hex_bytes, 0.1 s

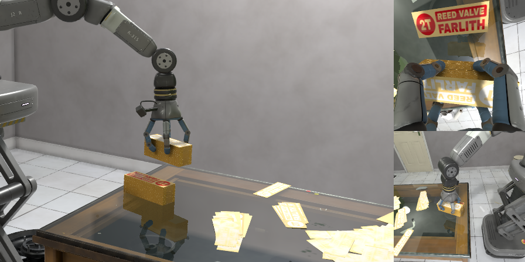R -52 442 1599, 9 99 -8, -1 9 100, 61, tips 0 -37 123, 37 0 123, 0 37 123, -36 0 123. Camera 554, 1 24 97, 100 -6 0

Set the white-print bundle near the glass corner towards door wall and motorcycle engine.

80B7CD806800800800A24800800800800800800800800800800800800
